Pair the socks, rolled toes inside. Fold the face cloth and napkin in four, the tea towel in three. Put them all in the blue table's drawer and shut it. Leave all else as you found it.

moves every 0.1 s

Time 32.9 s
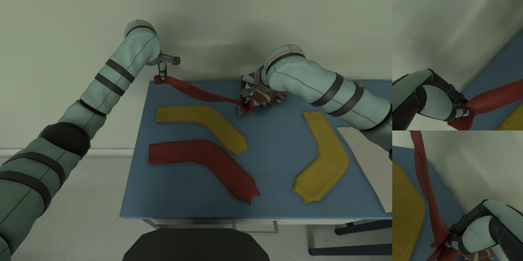C555 R539598352500600500480500598000t513530605i518542605m503539604e605569289 L472598379500600501500501400000t513468605i518458606m503459605e430580300 E500548

R508502479 L507502477
R508502479 L507502477
R507502479 L506502478
R507503478 L505503478
R506504478 L505504477
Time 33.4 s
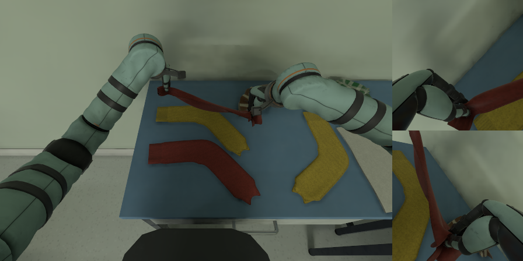C555 R544601340500600500480500598000t513530605i518542605m503539604e612569282 L476600367500600500500500400000t513468605i518458606m503459605e429587295 E500548

R505504478 L504504477
R504505478 L503505477
R503505478 L503505477
R502506478 L502506477
R501507478 L501506478
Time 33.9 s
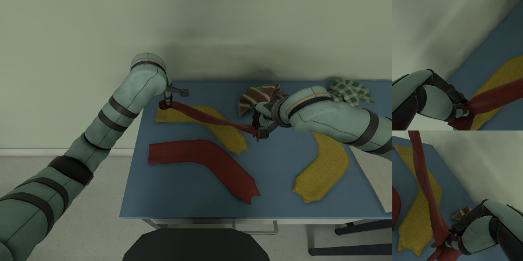C555 R546605329500600500480500598000t513530605i518542605m503539604e617569275 L478604355500600500500500400000t513468605i518458606m503459605e428595289 E500548

R500507479 L500507478
R499507479 L499508478e494510489
R497509479 L496509480
R494511481 L493511481
R492512482 L492512482
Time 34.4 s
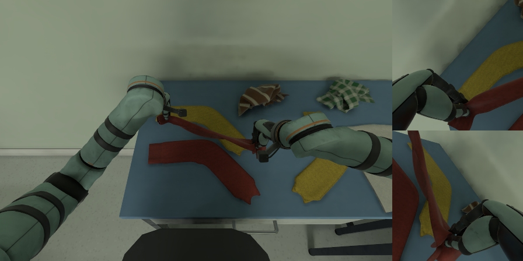C555 R544611318500600500480500598000t513530605i518542605m503539604e619573271 L476610344500600500500500400000t513468605i518458606m503459605e424602282 E500548

R491513482 L491513483
R491513483 L491513483
R491513484 L492513483
R492513484 L493513484
R493514483 L493514484
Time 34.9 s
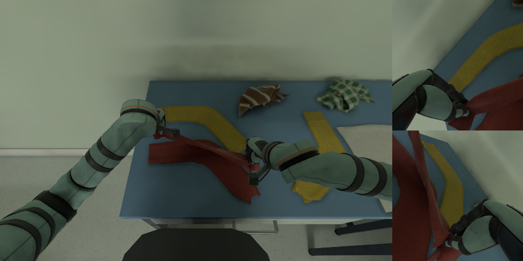C555 R540618310500600500480500598000t513530605i518542605m503539604e617581268 L472617336500600500500500400000t512468605i518458606m503459605e419607273 E500548

R494515483 L493515483
R494515484 L493515484
R494515484 L494515485
R494516485 L495516485
R494516487 L494516487
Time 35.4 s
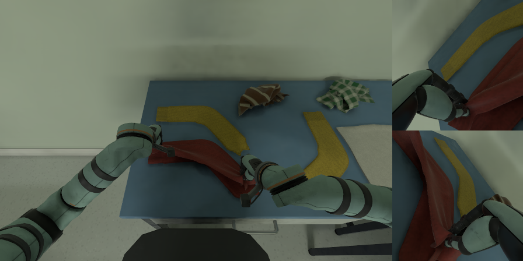C555 R537627302500600500480500598000t513530605i518542605m503539604e614589263 L469627328500600500500500400000t512468605i518458606m503459605e413610263 E500548

R495515488 L495515488e488500489
R497512491 L496512491
R498508494 L498508494
L499503497
R500500498
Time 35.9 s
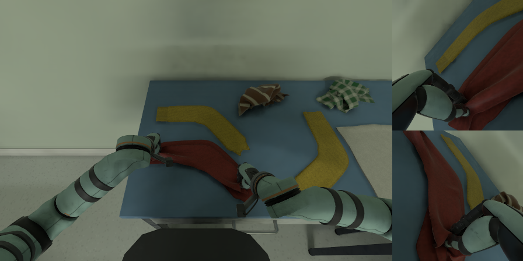C555 R535633298500600500480500598000t513530605i518542605m503539604e613593259 L467633324500600500500500400000t512468605i518458606m503459605e409610259 E500548

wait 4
R500499500
R500500500
hold
hold
hold
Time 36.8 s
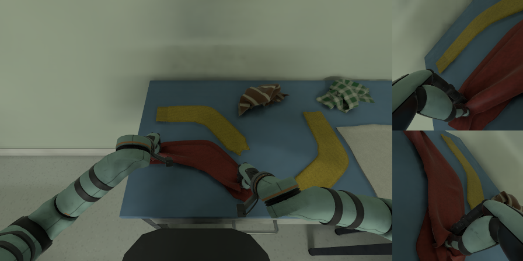C555 R535633298500600500480500598000t513530605i518542605m503539604e613593259 L467633324500600500500500400000t512468605i518458606m503459605e409610259 E500548

R499500500 L500501500
R499501500 L500502501
R499501500 L500503501
R499501500 L500503501
hold
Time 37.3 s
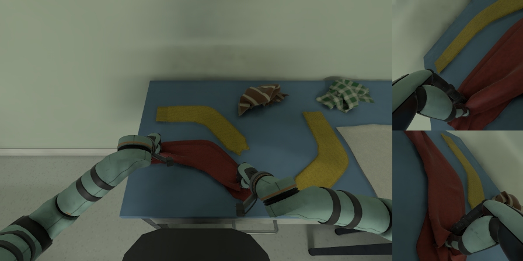C555 R535634299500600500480500598000t513530605i518542605m503539604e613593260 L468634325500600500500500400000t512468605i518458606m503459605e409610260 E500548

R500500500
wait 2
Rt505540476i496473483 Li496527484
Rt503528486i498484491m501498497 Lt504470485i498515492m500504496
Rt500501498i500508500m500517501 Lt501499498i500491501m500487500
Rt499481500i500524500m500527502 Lt500521500i500477501m500477501
Rt499476500i500523500m500524501 Lt500525499i500477499m501474500
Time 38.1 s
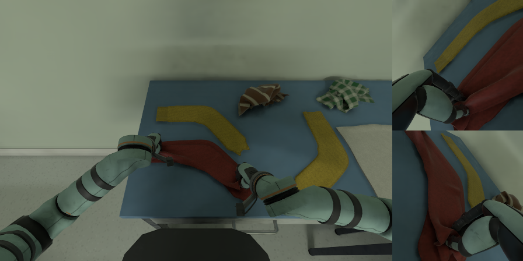C555 R535634299500600500480500598003t513531604i518545605m504547604e613593260 L468634325500600500500500400002t513468604i518453606m503452605e409610260 E500548

Rt499475499i499526498m500522499 Lt500526498i499475497m501480499
Rt500482498i499519497m500516498 Lt500513498i499481496m501485498
Rt500489498i499514498m500512499 Lt500503500i499487497m501491499
Rt500497500i500503500m500505500 Lt500498501i500497500
Rt501516500i500487501m500493501 Li501505502m500499500
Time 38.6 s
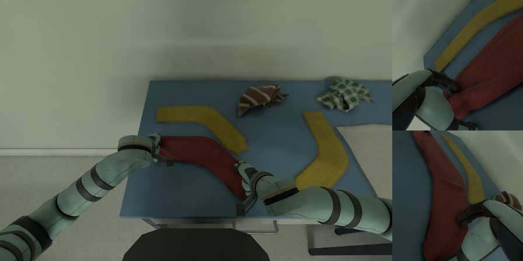C555 R535634299500600500480500598061t513503603i517577603m504576604e613593259 L468635325500600500500500400056t513493604i517423603m504425604e409610259 E500548

Rt502532496i500476499m500486500 Li501507502
Rt504543488i500470495m500482498 Li500506502m499502501
Rt503531490i500478495m500485498 Lm499503501
Rt501513496i500488498m500489499 Li500503501m499504501
Rt499501501i500493500 Lm500504501
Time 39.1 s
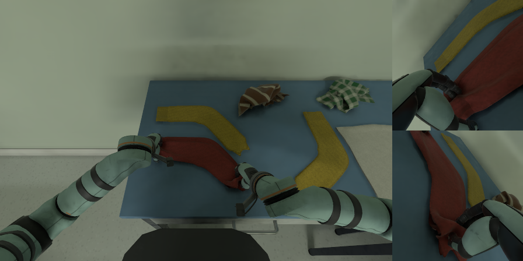C555 R535634299500600500480500598005t515537599i517552602m504558603e613593259 L468634325500600500500500400050t513491605i518430605m504427605e409610259 E500548

Rt499497502i500496500m500497501 Li500502500m500503501
Rt499496502i500497500 Lm500503501
Rt499496502i500498500
Rt499496502i500500501m500499501
Lm500501500
Rt499497501
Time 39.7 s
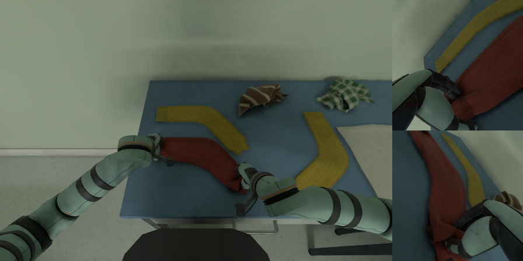C555 R535634299500600500480500598011t513528603i517551605m504554605e613593259 L468634325500600500500500400046t513491605i518432606m504431606e409610259 E500548

Li500499500
L500498500i500499499m500500499
R499493499501500500500i500501500e496506484 L500493500e512502490
R499484500t500499500e490508470 L500484499501500500500e523501480
R500477499e486503467 L500476498i500499500e528495478
R500474498t500499500e484501469 L500473498e531492480
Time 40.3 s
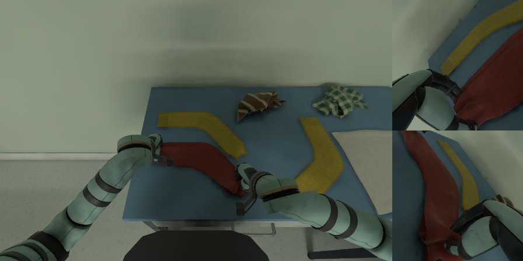C554 R535634301500600500480500598013t513527604i517551605m504554605e609601252 L468634328500600501500501400047t513491605i518431605m504431605e417616255 E500548

R500474498e483499472 L499474499e530489483
R500478500t500495501i500505501m500503500e484496476 L499479500e526487485
R499482500500500500500t500490501i500511501m500509500e483495477 L500482500e526486485
R499487499t500485500i500515500m500514500e481495475 L500487499e526485484
Rt500487500i500513500m500512500e482501477 Le524492486
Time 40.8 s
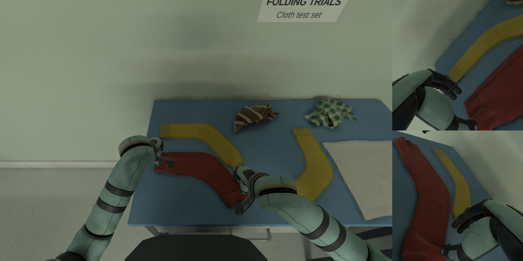C551 R535636307500600500480500598036t513515604i517564605m504564605e599613243 L468636333500600500500500400047t513491605i518431605m504431605e433622251 E500548

R500498499 L500499498500500500500
hold
hold
hold
R500499498500498500500t500505500i500497500m500497500 L498497500
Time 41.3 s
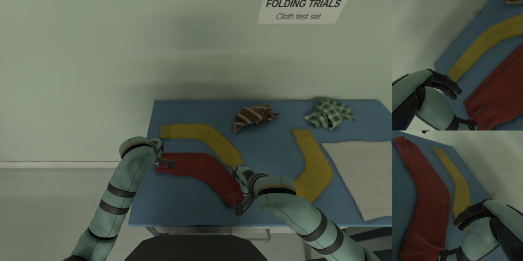C551 R535637307500600500479500598046t513510604i517569605m504569605e597614240 L468637333500600500500500400047t513491605i518431605m504431605e436622249 E500548

R501501495501495500500i500495500m500495500 L497496499e495499503
R503504493502492500500 L495496499e490498505
R504506493502489501500t500510499i500494500 L493496501e488498505
R504507492501488501500t500501500i500499500 L492496501e488497505
R504507492501487501500t500508499i500494499m500497500 L490495501e488497504
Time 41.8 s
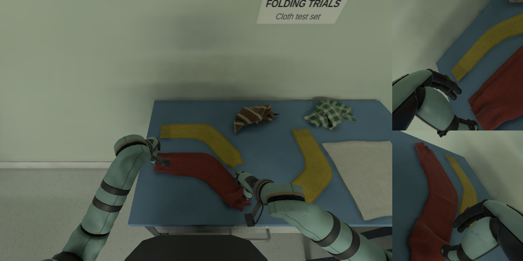C551 R537641304499600502462497592033t513518604i517563605m504564605e606608239 L464636334500600500500500400047t513491605i518431605m504431605e431621252 E500548

R505507492502487501500t500497500i500501500m500499500 L489495501500500501500e491498503
R505508491502487501500 L488495501e493498502
R504509491502487501500m500501500 L485493501e492498501
R504510492501488501500 L482493502
R503510494501491501500 L480493502
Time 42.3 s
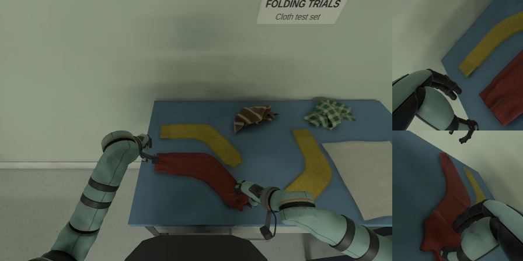C551 R539647300497600505441494580035t513516604i517563605m504563605e615599238 L456633335500600500500500400047t513491605i518431605m504431605e425620253 E500548

R502510496501494501500 L478493502
R500509497 L477493502
R500508498500499500500 L477493501
R500506499 L478494501
R499504499 L480495501
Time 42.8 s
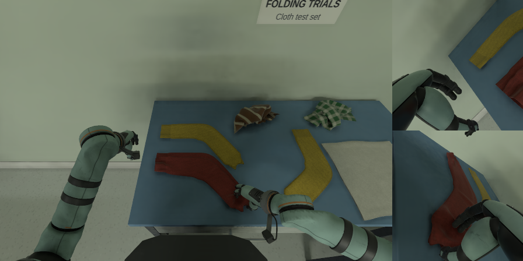C551 R540652299496600506437493578035t513516604i517563605m504563605e617598237 L444630337500600500500500400047t513491605i518431605m504431605e419619252 E500548

R499503499 L484496500
R500501499 L489496500
L494497500
hold
hold
R500501500
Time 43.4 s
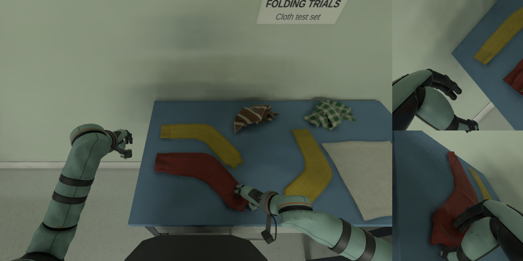C551 R540653299496600506438493578035t513516604i517563605m504563605e616599237 L440630337499600500500500400047t513491605i518431605m504431605e416618252 E500548

R500503500
R499503499
R499502498
R500501499
R500500499499500500500
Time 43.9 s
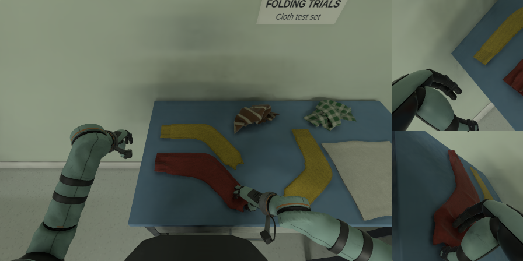C551 R540654299495600506438493578035t513516604i517563605m504563605e616600237 L440630337499600500500500400047t513491605i518431605m504431605e416618252 E500548

Ri501501500
hold
Rt500502501i501497500m500498501
Rt500504500i500495500m500496500
Rt500504500m500495500
Rt500505500i500495500m500495500
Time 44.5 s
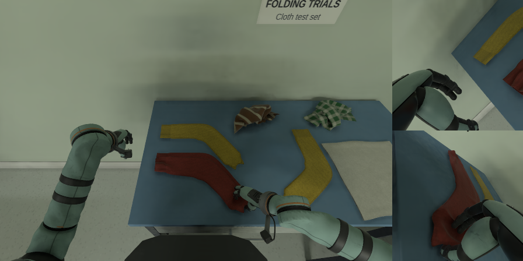C551 R540654299495600505438493578029t513518604i518560605m504561605e616599237 L440630337499600500500500400047t513491605i518431605m504431605e416618252 E500548

Ri500495500m500495500
Rt500504500i500495500m500495500
Rt500504500i500495500m500495500
Rt500504500i500495500m500496500
Rt500504500i500495500m500496500
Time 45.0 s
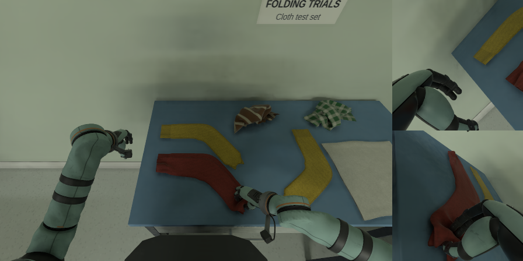C551 R540654299495600505438493578018t513523604i518554605m504555605e616599237 L440630337499600500500500400047t513491605i518431605m504431605e416618252 E500548

Rt499504500i500494500m500496500
Rt499504500i500494500m500496500
R501501499t500505500i500494500m500496501
Rt500505500i500493499m500496500
Rt500505500i500493499m500495500
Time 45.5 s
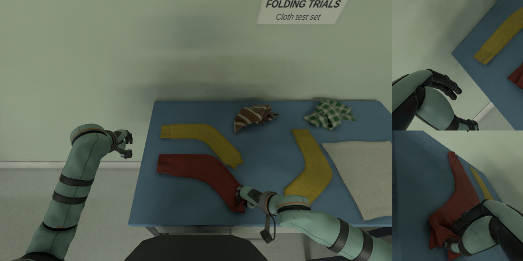C551 R540654299495600505438493578005t513530605i518547606m504549605e616599237 L440630337499600500500500400047t513491605i518431605m504431605e416618252 E500548

Rt500505500i500493499m500495500
Rt500506499i500494498m500495500
Rt500508500i499499500m500495500
Rt500503499m500494500
Rt500512496i499493497m500496498
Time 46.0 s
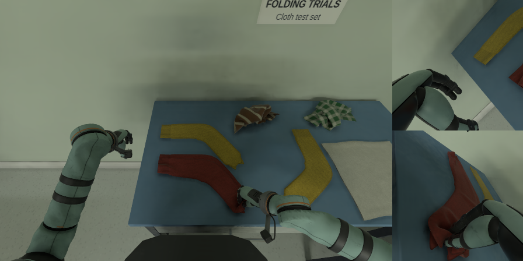C551 R540654299495600505438493578001t513531606i518545606m503544606e616599237 L440630337499600500500500400047t513491605i518431605m504431605e416618252 E500548

Rt503528488i498481492m501490495
Rt505541477i497473485m501487492
Rt506544472i496471482m501485491
hold
hold
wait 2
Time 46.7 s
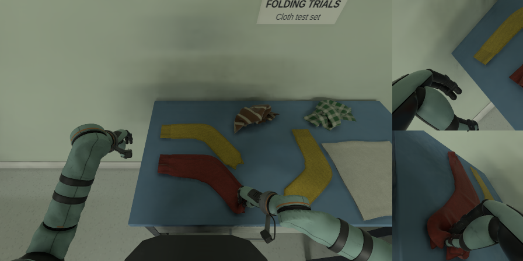C551 R540654299495600505438493578000t513532606i518542606m503543606e616599237 L440630337499600500500500400047t513491605i518431605m504431605e416618252 E500548

R500499499499500499500
R500496500497500497500
R499491502495500495500
R497488503493500494500
R496488504491500493500
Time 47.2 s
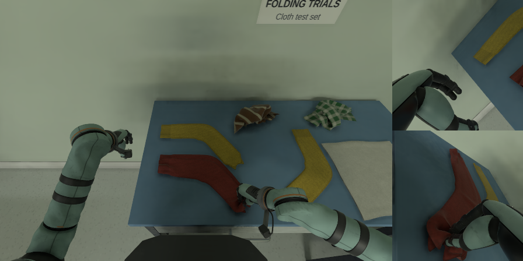C551 R539652300501600499437501578000t513532606i518542606m503542605e615599243 L440630337499600500500500400047t513491605i518431605m504431605e416618252 E500548

R495488505489500492500
R494489505489500491500
R494491506490500491500
R494492507490500492500
R494493507489500492500
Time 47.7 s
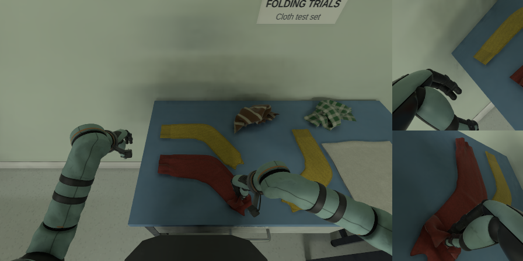C551 R537647303517596478440528575000t513532606i518543606m503541605e609600260 L440630337499600500500500400047t513491605i518431605m504431605e416618252 E500548

R493494507490500492500
R493495507491500492500
R495497505493499494500
R496497504495500496500
hold
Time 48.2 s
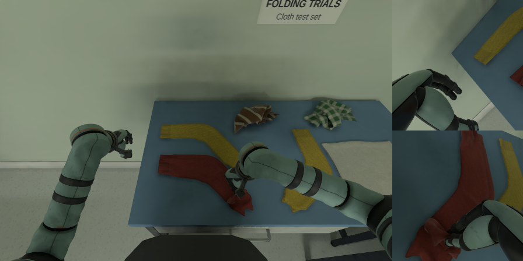C551 R534645305529589464444547569000t513532606i518542606m503541605e602598273 L440630337499600500500500400047t513491605i518431605m504431605e416618252 E500548

hold
hold
hold
R499499501498500499500
R497500503497500497500
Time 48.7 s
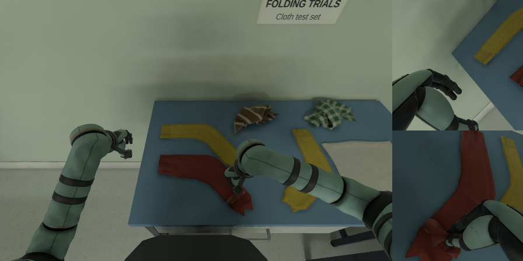C551 R534645306530588462445548568000t513532606i518542606m503541605e601598275 L440630337499600500500500400047t513491605i518431605m504431605e416618252 E500548

R495501505495500495500
R494502507493499494500
R493503508491500493500
R493504508491500493500
R493506507492500493500e477499515
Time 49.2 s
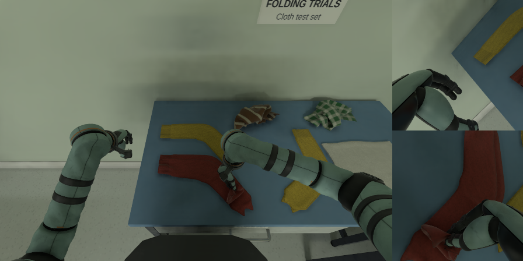C551 R531647310541576449452565559000t513532606i518542606m503541605e592596285 L440630337499600500500500400047t513491605i518431605m504431605e416618252 E500548

R494508506492500493500e477500513
R496509504492500494500e480500511
R497509503494500495500
R498506502496500496500
R499504500498500498500
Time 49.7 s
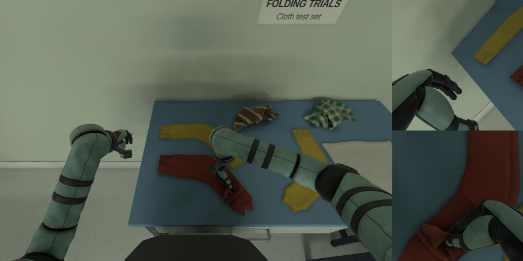C551 R529652312548564440460577550000t513532606i518542606m503541605e582595290 L440630337499600500500500400047t513491605i518431605m504431605e416618251 E500548

hold
hold
R500499499
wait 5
Rt505539476i496475485m501489493
Rt502522489i498489494m501499497
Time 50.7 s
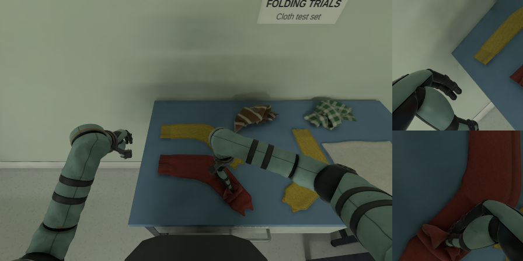C551 R529652312548564440460576550000t513532606i518542606m503541605e581596290 L440630337499600500500500400047t513491605i518431605m504431605e416618252 E500548

Rt500500497i499506499m500510500
Rt500491499i500515501m500514501
Rt501489500i502513500m500514502
Rt500490501m500513502
Rt500496500m499512501
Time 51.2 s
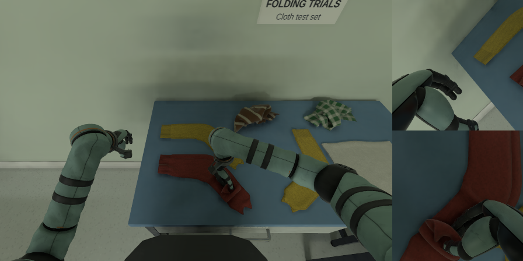C551 R529652312548565440459576550014t513525604i517554605m504550604e581596290 L440630337499600500500500400047t513491605i518431605m504431605e416618252 E500548

Rm499512502
Ri501503500m499512502
R501501500m499513503
Rm500513503
Rt500501500m500510503
Rt500507499i499498500m500504502
Rt501513497i499494499m500501501
Rt501515496i499491498m500499501
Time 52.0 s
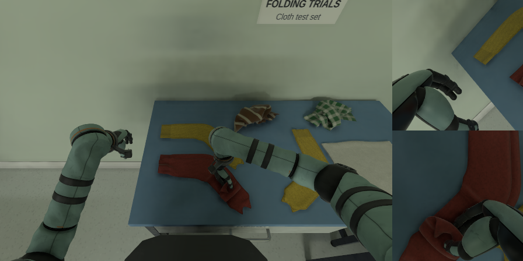C551 R529652313548565441459576551014t513526604i518555605m504551603e581596290 L440630337499600500500500400047t513491605i518431605m504431605e416618252 E500548

Rt501509498i500494499
Rt500501500i500498500
Rt500498501i500501500
Rt499497502i500501501
Rt499496502m500503502
Ri500501501
Rm500502501
Rm500502501
hold
R500499499t500499500
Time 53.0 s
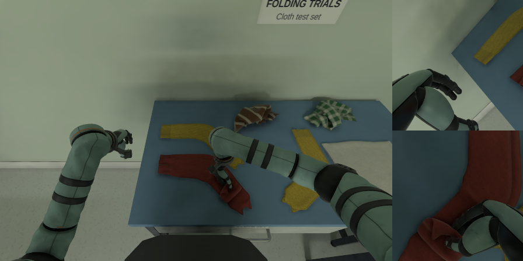C551 R529652312548565441459576550006t513531604i517551605m504548604e581596290 L440630337500600500500500400047t513491605i518431605m504431605e416618252 E500548

R498498501
R496495505
R493490509501500501500
R492486510503500502500
R496482504506500505500
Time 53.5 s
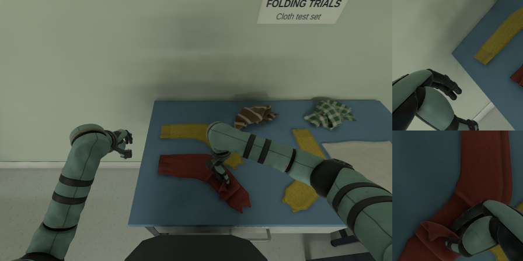C551 R526648316547566442458575552008t513530604i517551605m504550605e579593293 L440630337499600500500500400047t513491605i518431605m504431605e416618251 E500548

R501480498509500507500
R504482495510500508500 L501498498
R505485494510500509500
R505489494510500509500
R505492494510500508500e518509481
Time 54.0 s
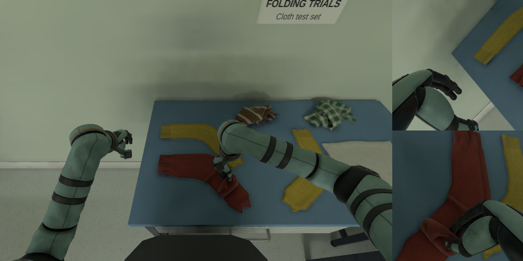C551 R527641315535583456448556564008t513530604i517551605m504550605e590594287 L440629337500600500500500400047t513491605i518431605m504431605e416618252 E500548

R506495492510500508500e518511477
R507498490510500508500
R508499489510500508500
R509498488510500508500
R511498486510500509500
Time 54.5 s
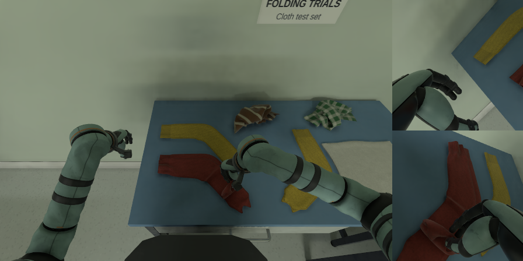C551 R530640310521594474441533573008t513530604i517551605m504550605e601599273 L440629337500600500500500400047t513491605i518431605m504431605e416618252 E500548

R512499485510500509500
R511499485510500508500
R510499486509500507500
R508499489507500505500
R506499492505500504500t500495501i500503501m500504501
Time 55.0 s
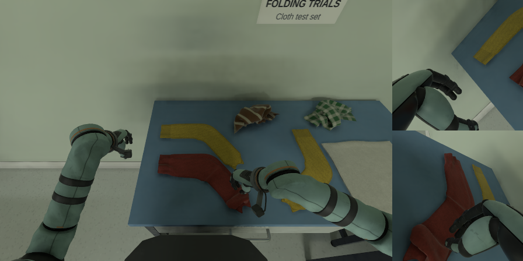C551 R535640304508599490438513577008t513530604i517551605m504550605e611600255 L440629337499600500500500400047t513491605i518431605m504431605e416618252 E500548

Rt500493501i500505501m500505501
R500500498i500504500
hold
hold
R500499498t500498500i500502500m500502500 L503499496502502500500t500497500i500504501m500503501
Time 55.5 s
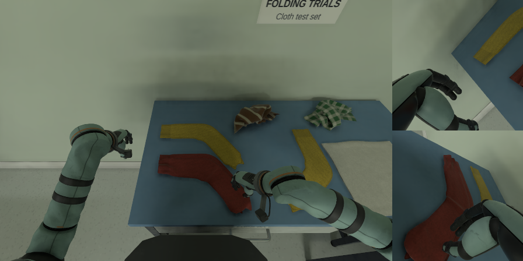C551 R536640303505600493437509577019t513523605i517555605m504555606e613599252 L440630337499600500500500400047t513491605i518431605m504431605e416618252 E500548

R501500497501500500500t500493499i500507500m500507499 L507499493503504500500t500495500i500505501m500504501
R501502496502500501500t500489499i500511500m500511499 L512499489505506499500t500495500i500505500m500505500
R501503495502500502500t500491500m500509500 L517500486508509499500t500496500i500505500m500506500
R502504494502500502500t500494500 L519501485509511499500t500496500i500506500m500506500
R502504495503500501500 L520501484509511498500t500496500i500505500m500505500
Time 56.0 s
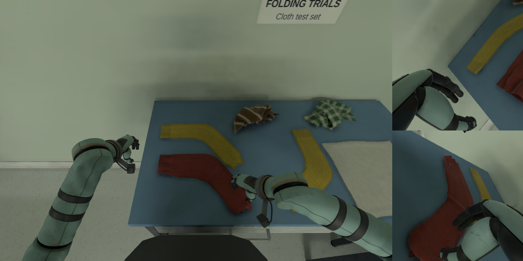C551 R537641302503600495437506578039t512514604i518566605m504566605e614599248 L446630332501599510488510401035t513486605i518437605m504438605e414618243 E500548

R501504496502501501500 L521501483508511497500t500496500i500506500m500506500
R501504496502500502500 L521502482508511497500t500495500i500506500m500506500
R501504496 L522502482509511497500t500495500i500506500m500506500
R501504496501500501500 L523502482509511497500t500495500i500506500m500506500
R500505497 L523502481508512497500t500495500i500506500m500506500
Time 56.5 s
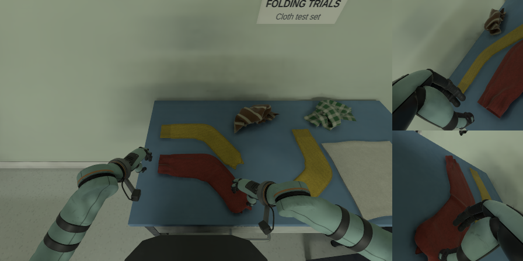C551 R538644300501600499437501578042t512512604i518567605m504566605e615600243 L459631324509596525469527409020t513479605i518446606m504447606e411618231 E500548

R500505499 L523502481508512496500t500495500i500506500m500506500
R500504499 L522504482507511496500t500495500i500506500m500506500
R500504499 L522504482507511496500t500495500i500507500m500506500
R500505500 L523504482507511495500t500494500i500506500m500505500
R500504500 L523504482506510495500t499494500
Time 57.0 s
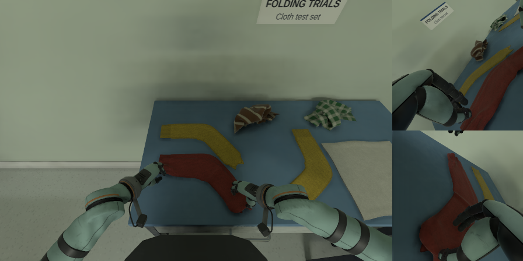C551 R538648300500600499437501578042t512512604i518567605m504566605e614601242 L474634313523590537451543424002t513471605i518456606m504456606e408616223 E500548

R500504499501500500500 L523504482506510495500t499494499m500502499
R500504499 L523505482506510495500t500494500
R499504500 L522504483505509495500t501495499i500504499m500502499
R499503500 L520504485504508496500t502483493i499512495m500506497
R500502500 L516503488503507497500t502480491i498514494m500507497
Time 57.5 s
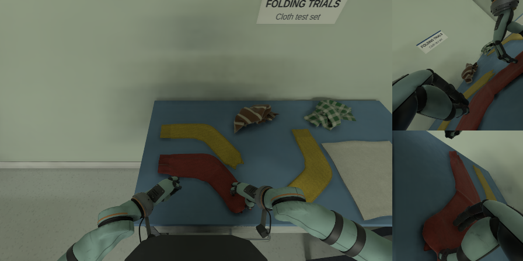C551 R538651300500600500437500578042t512512604i518567605m504566605e613602241 L487637304537584541444555438000t513465604i519459605m503459605e406615220 E500548

R500501500 L511502492502505498500t501493497i498505498m500501499
L505500496t501500500i497500500m501499500
R499499499 L501499499500501499500t501502500i498499500m501499500
Lt501499499i500502499
hold
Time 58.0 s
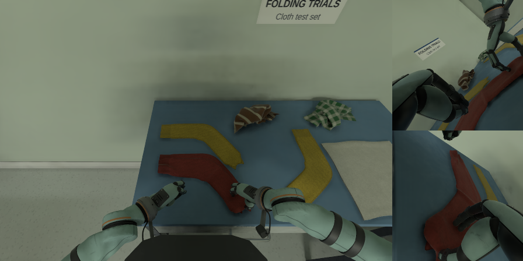C551 R538652300500600500437500578042t512512604i518567605m504566605e613602241 L490637302541582540442557442000t511465604i518459605m504459605e405614221 E500548

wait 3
L500499500i500499500m500501500
Lt501498499
Lt500498499
hold
hold
R500500500
R500502500
R500503500501500501500 Li501498500
